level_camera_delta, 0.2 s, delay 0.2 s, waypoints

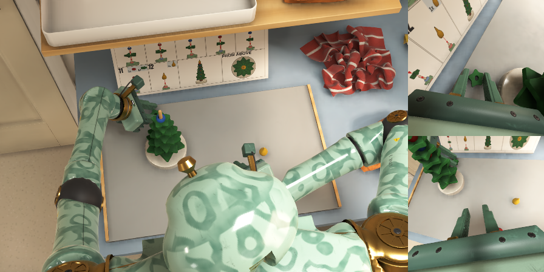R 70 1199 434, -32 76 56, 87 0 50, 27. L -127 1304 636, 59 76 26, 41 0 -91, 30. Base. Camera 1333, 0 92 40, 100 0 0

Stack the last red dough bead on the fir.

R563560481500506499500 L500500500500498500499 B500500500
